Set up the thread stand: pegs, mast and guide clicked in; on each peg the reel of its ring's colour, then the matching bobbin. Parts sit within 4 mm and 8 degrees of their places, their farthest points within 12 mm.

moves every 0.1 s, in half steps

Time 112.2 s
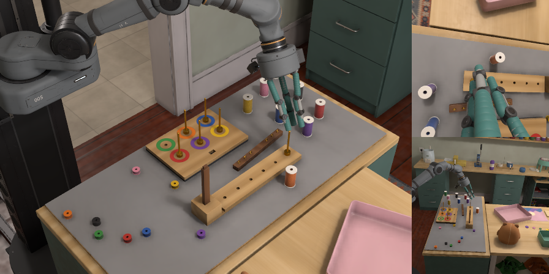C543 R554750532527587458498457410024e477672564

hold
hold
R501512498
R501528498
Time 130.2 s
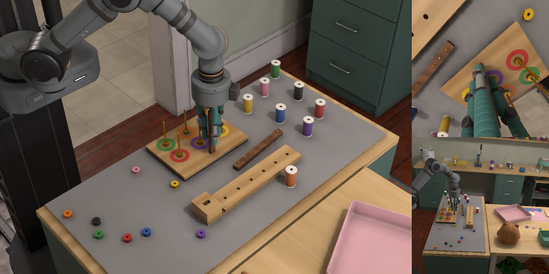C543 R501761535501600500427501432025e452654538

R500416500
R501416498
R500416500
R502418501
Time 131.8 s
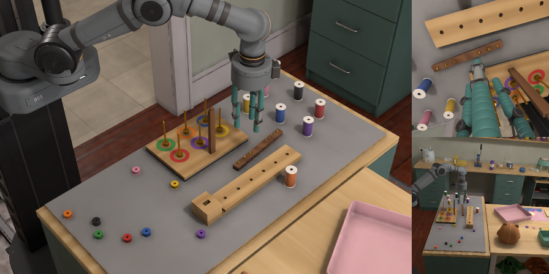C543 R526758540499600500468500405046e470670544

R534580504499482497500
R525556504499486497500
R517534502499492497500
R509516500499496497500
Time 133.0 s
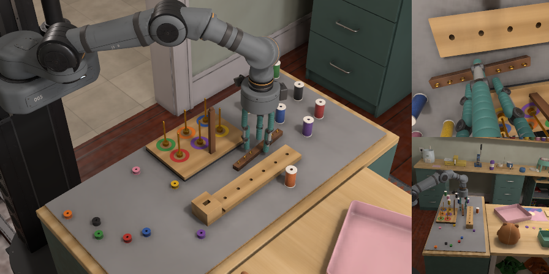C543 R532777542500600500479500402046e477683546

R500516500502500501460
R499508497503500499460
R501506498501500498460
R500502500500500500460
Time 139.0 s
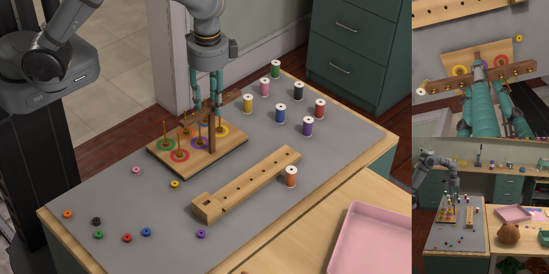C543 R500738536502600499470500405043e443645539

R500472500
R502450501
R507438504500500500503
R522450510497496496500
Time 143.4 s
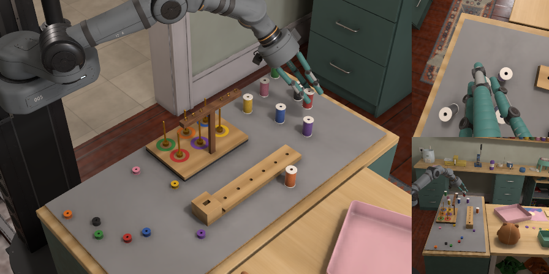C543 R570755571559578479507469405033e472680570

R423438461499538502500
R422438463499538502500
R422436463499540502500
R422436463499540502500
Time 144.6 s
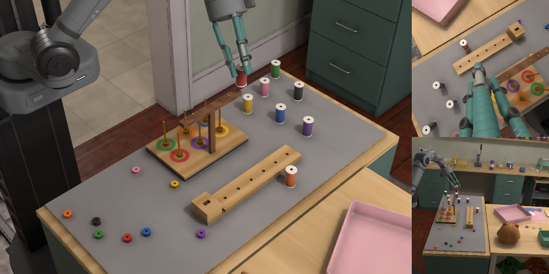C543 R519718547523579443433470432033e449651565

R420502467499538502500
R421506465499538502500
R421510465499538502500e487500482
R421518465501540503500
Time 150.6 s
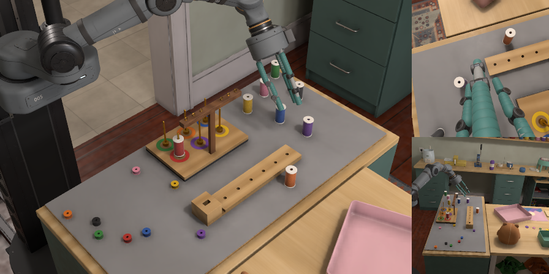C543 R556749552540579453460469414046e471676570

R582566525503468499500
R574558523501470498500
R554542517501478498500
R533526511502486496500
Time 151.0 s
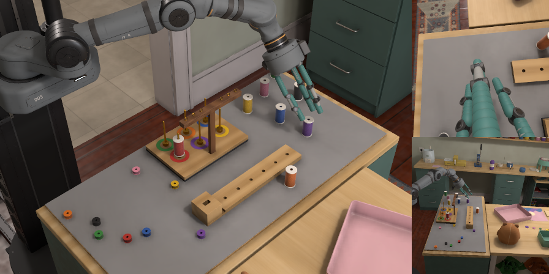C543 R570760556547579461476469408046e478688572

R516512504
hold
hold
hold
hold
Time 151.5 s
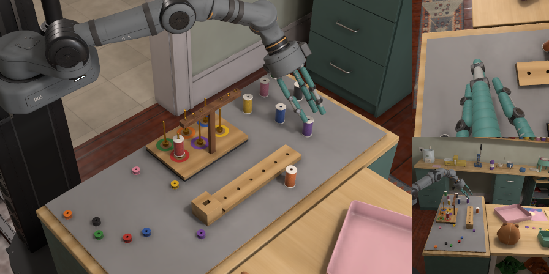C543 R571761557549579462478470407046e479690571

hold
R499510502
R498520504499500502500
R498534504
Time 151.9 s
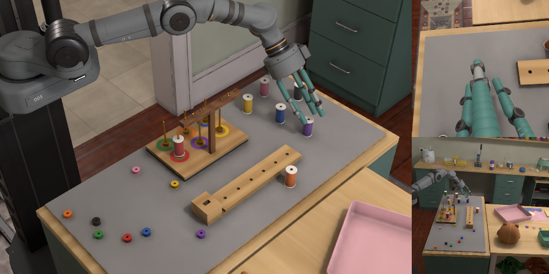C543 R571764557548579462478469407046e479691571

R499542502
R498534499
R499520497500500500483
R500510500
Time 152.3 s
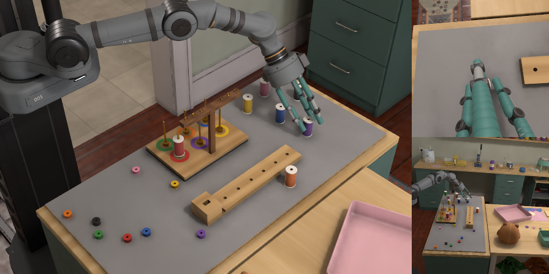C543 R571770557548579462478469408044e480695572

R499506502
R500502500
hold
hold
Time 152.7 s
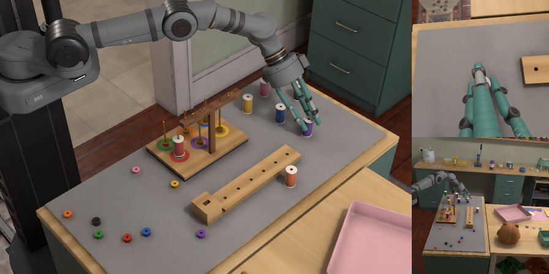C543 R571770557548579462478469407033e480696572

R500500500500500500495
hold
hold
R498488499
R494472499500502500500
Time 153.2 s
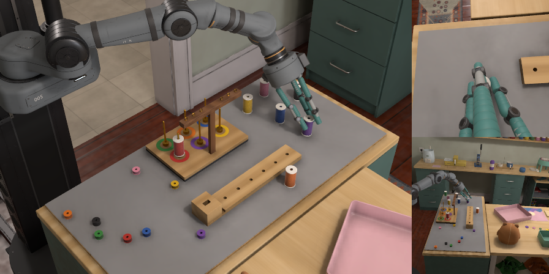C543 R570769557548579462478469408033e480695572

R473452495500512500500
R451438490500522500500
R435426486500530500500
R427422484500534500500
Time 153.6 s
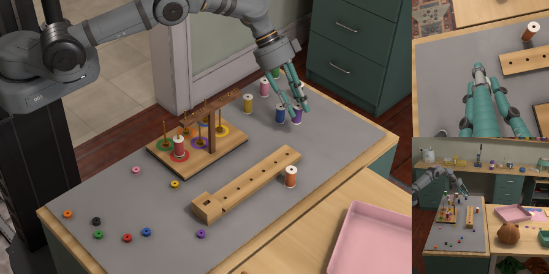C543 R559754555542579455462470412033e475684571

R424420485499534502500
R424420485498534504500
R424420485499536502500
R424420485499536502500
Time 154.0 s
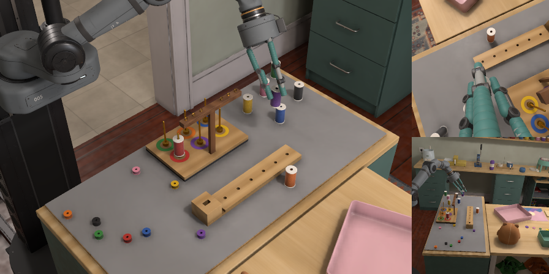C543 R543737552530579446442470424033e467670571

R423420484499536502500
R423422486499536502500
R427434488499534502500
R428448487498534504500
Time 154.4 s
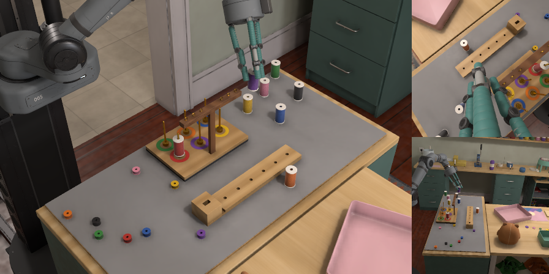C543 R527721549515579441425470441033e461659571

R424470485498536504500
R420488485499538502500
R415502484497538501500
R414512486499538502500
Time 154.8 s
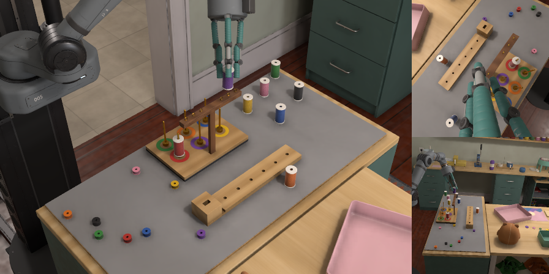C543 R512719546501579439413470460033e457654570

R414530486499540502500
R419550486501538503500e490512476
R436568489501530503500
R456572490502520501500
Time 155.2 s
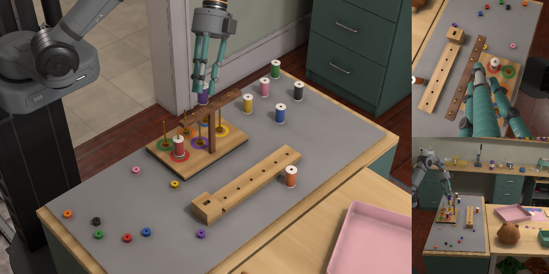C543 R495729543484579440406469484033e454656566

R477558497501510498500
R493538501501504498500
R499518502
hold
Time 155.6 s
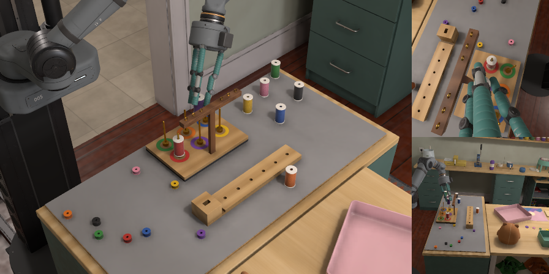C543 R492738543481579441405469489033e455659565

hold
hold
R498512499501500498500
R496526500501500494500
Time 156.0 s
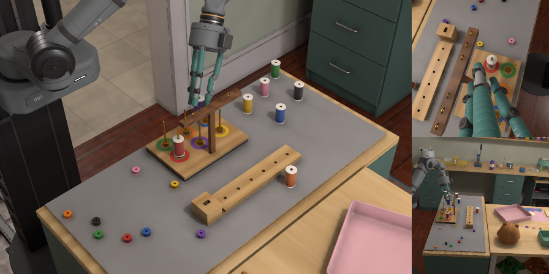C543 R492740542482579442405471489033e455659565

R498532499
R500528500
R500526500
R499530502
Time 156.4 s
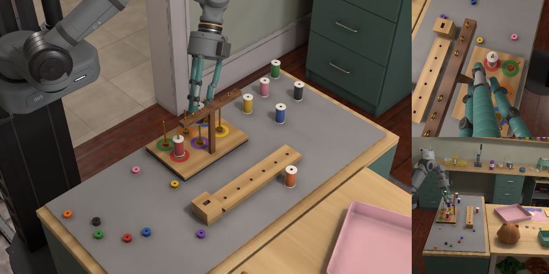C543 R492746542484579442405472489033e455662565

R500542500
R500556500501500498500
R500562500
R500558500
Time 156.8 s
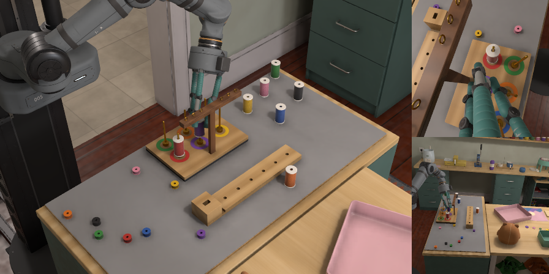C543 R491759542484579441405472489033e457668566

R500542500
R500526500
R500512500
hold
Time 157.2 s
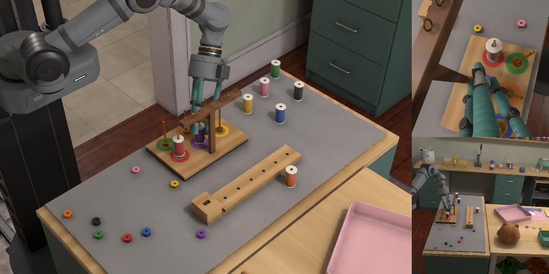C543 R492763542484580442404473489033e459672566

hold
R500502500500500500510
hold
hold
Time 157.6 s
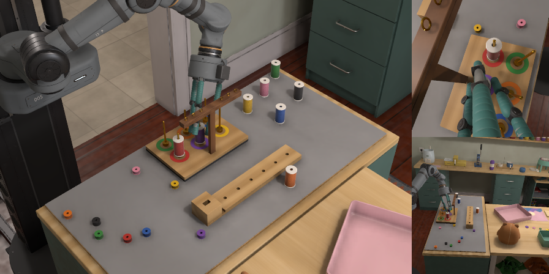C543 R492764542484580442404473489043e459672566

hold
hold
hold
R500488500
R500472500
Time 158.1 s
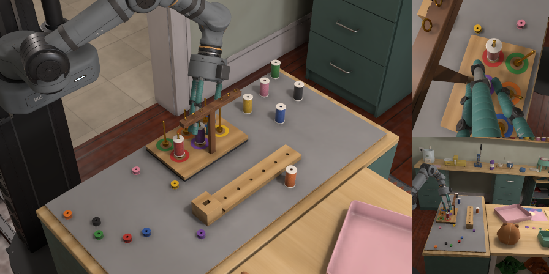C543 R492763542484580442404473489043e458671566

R499452502
R501436503502500501497
R505434507504500500500
R515446515505500498500
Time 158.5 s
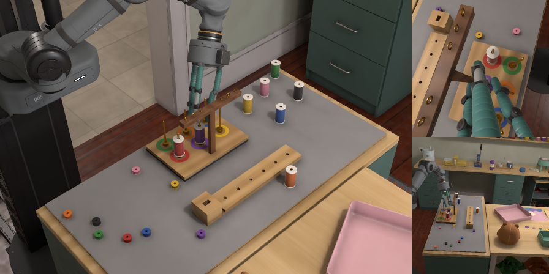C543 R492750543485581443404473488040e455664564

R531472535513500498500
R548498555522500496500
R560518570529500493500
R566526576532500490500
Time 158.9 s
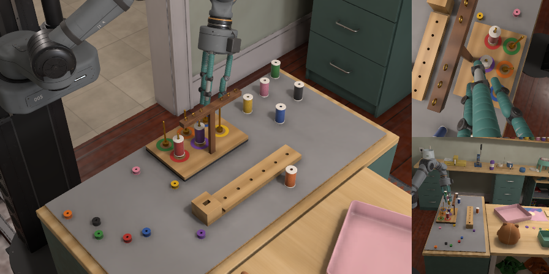C543 R502748554488589457404479484040e459663566

R566530576532500490500
R567532579532498490500
R567538579535498489500
R564542575532500490500e529546502
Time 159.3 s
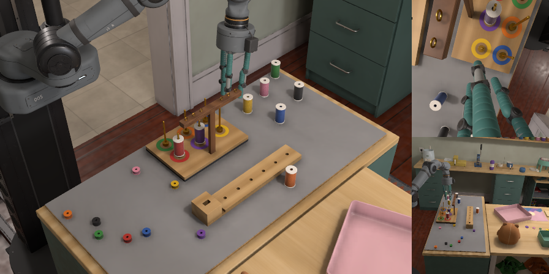C543 R516755571494598479403489480040e466670568

R558540565530500491500e528550499
R550536559527500492500
R537526542520500492500
R523518526512500495500
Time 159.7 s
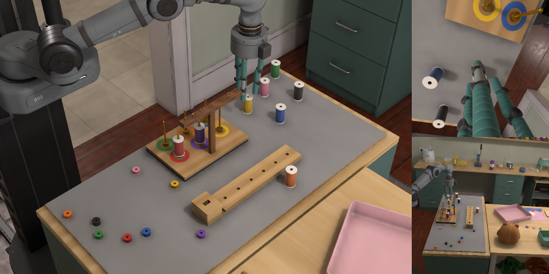C543 R526762583498600497402498479040e472679568

R510508510506500497500
hold
hold
R500508500
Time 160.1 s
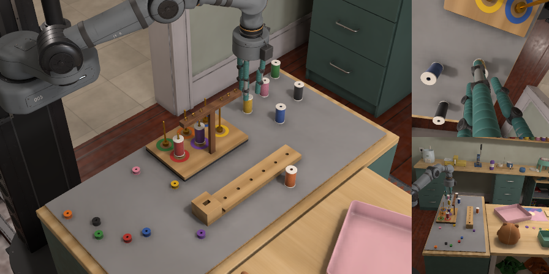C543 R528763585500600500402500478040e472680568

R499518502
R499530502
R500538500
R498530499
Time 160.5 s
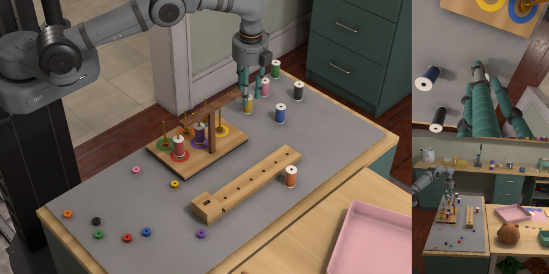C543 R527769585500600500402500479040e473684568

R500516500501500498484
R500510500
R500506500
hold
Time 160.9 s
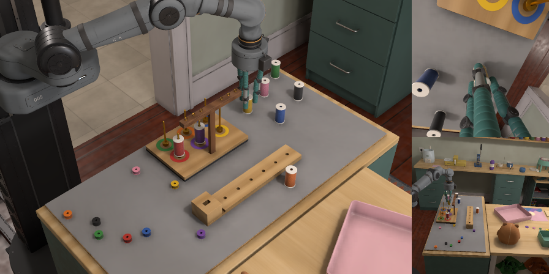C543 R527772585500600500402500479028e472685568

hold
R500490500
R497478496500500500496
R486460484
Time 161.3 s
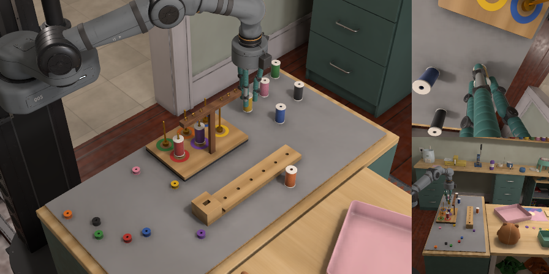C543 R528771585500600500402501479027e472683567

R476446469
R467434455
R462430448
R458428446
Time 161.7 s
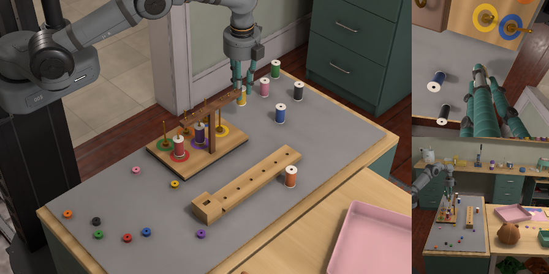C543 R521756576501600501402501479027e464672560

R458426446
R458428446
R458430446
R462436453
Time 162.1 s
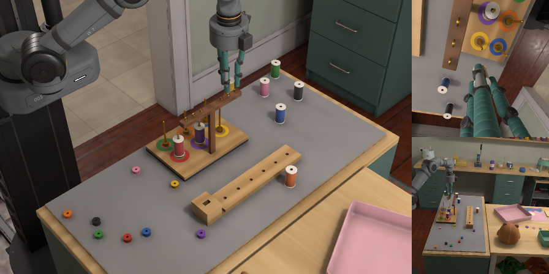C543 R512740564501600501402501479027e454659551

R468444458
R477462470
R487476482
R495490493
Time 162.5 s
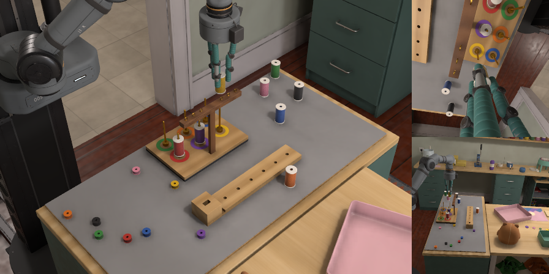C543 R506731557501600501402501479027e448654547

hold
hold
hold
R498514499
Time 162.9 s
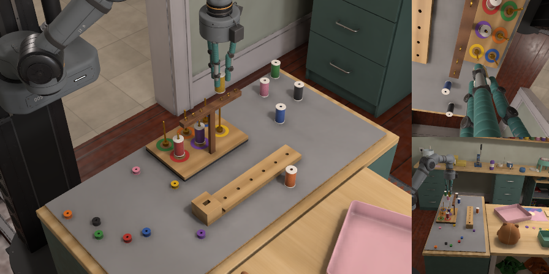C543 R506731557500600500402500479027e448653547

R498530499
R501550498
R501562498501500498500e499526493
R500556500e503526495
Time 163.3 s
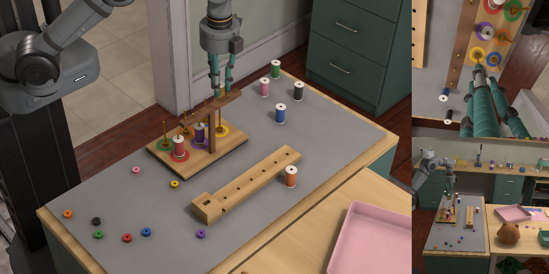C543 R506741557500600500402500479027e449657546

R499536497e500516496
R500526500
R499528502
R500542500
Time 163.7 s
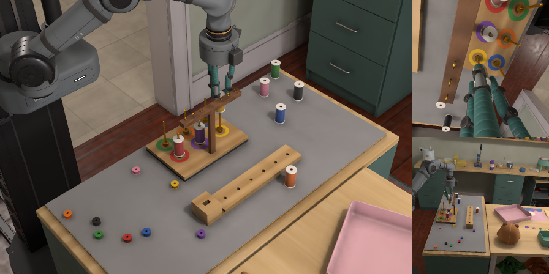C543 R506748557501600501402501479027e449660546

R501556498
R500562500
R500558500
R500542500
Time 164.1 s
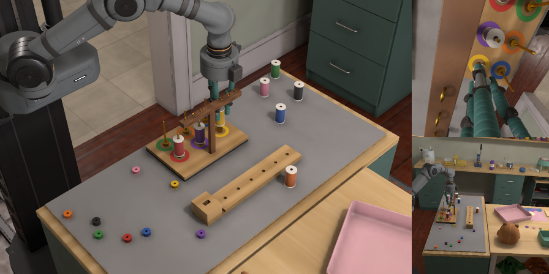C543 R506761557500600500402501479027e452666546

R500526500
hold
hold
R500502500
hold
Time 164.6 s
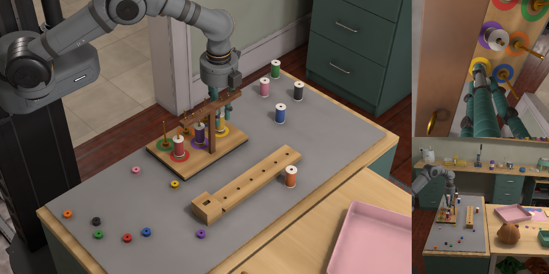C543 R506765557501600501402501479027e452668546

R500500500500500500510
hold
hold
hold
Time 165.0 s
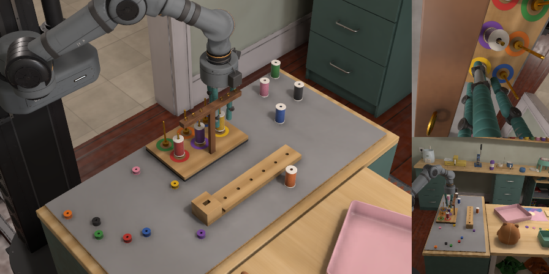C543 R506765557501600501402501479037e452668546

hold
hold
R500488500
R500472500
R500448500
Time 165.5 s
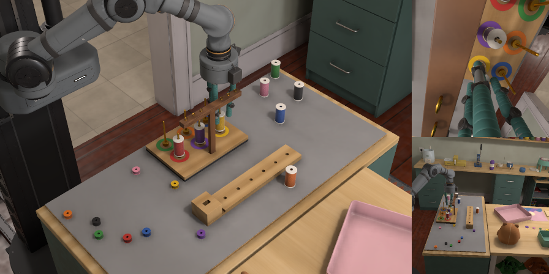C543 R506760557501600501402501479038e452666546

R500430500
R500418500
R500414500
R505416503497498501500
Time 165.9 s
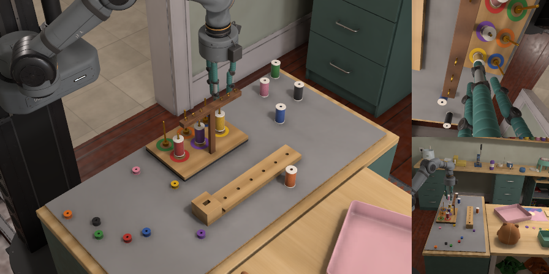C543 R506742557502600501402502478037e449658546

R512422504496494500508
R527438510491486500500
R541458513487478500500
R554480517482472500500
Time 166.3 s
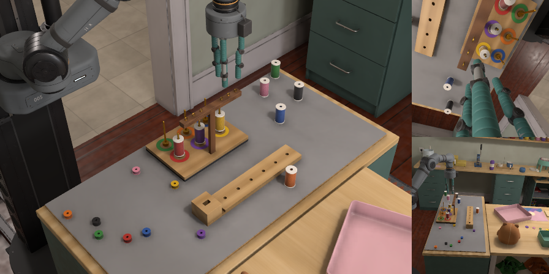C543 R513730559503600494406500466046e452655551

R560496519480470499500
R560514519480468499500
R559532518479468498500
R560548516480468496500
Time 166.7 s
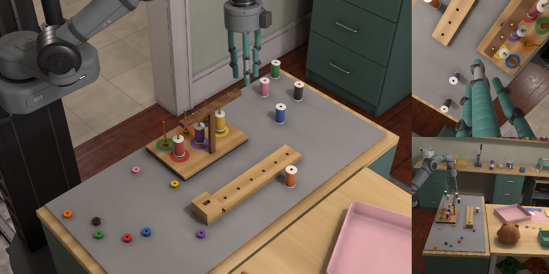C543 R526734563506598480416494445046e463661562

R560560519481468497500
R561564517481468497500
R562564519481468497500
R562562519482468495500
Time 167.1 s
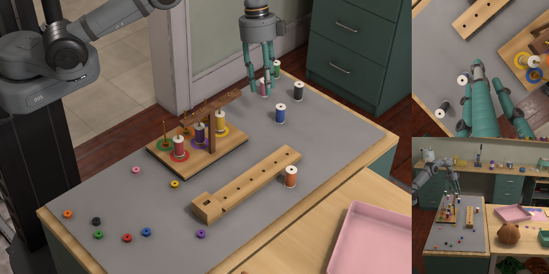C543 R539748567513594469432486428046e472673572

R560562519480468494500
R557558517482470495500
R551552516486472497500
R537538511490480497500
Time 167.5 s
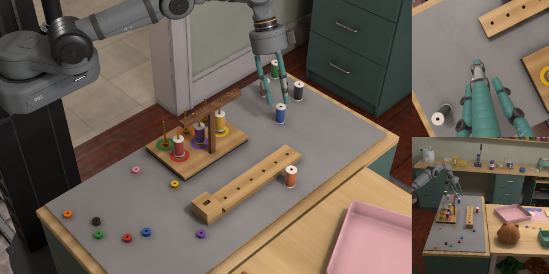C543 R550759570522590461448478418046e478685580

R523524508493488496500
R512510504
hold
R501500498500498500500
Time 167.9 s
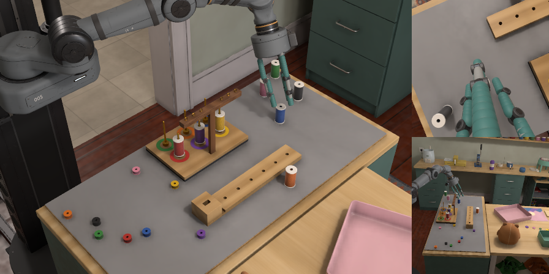C543 R552761571525588460450476417046e479688582

hold
hold
R500510500e501512498
R499522502e499520497
